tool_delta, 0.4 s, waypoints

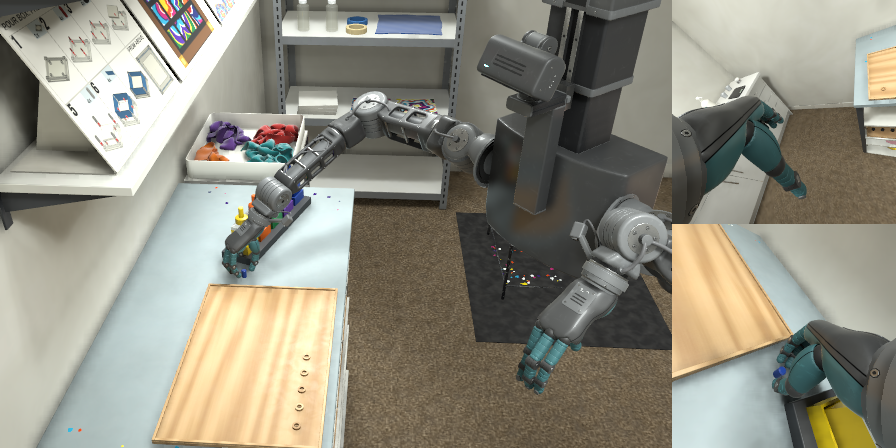R -249 1079 1459, 0 100 0, -87 0 -50, 26, tips 15 26 124, 24 67 126, 6 68 125, -10 41 66. L 323 725 749, -1 100 0, 81 1 58, 96, tips 15 12 123, 21 -106 124, 4 -106 125, -13 -107 122. Base. Camera 1103, 0 54 84, 100 0 0

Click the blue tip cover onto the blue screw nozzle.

R499500506500500500487t500506500i500492500m500493500r500500500 L500500500 B500500500
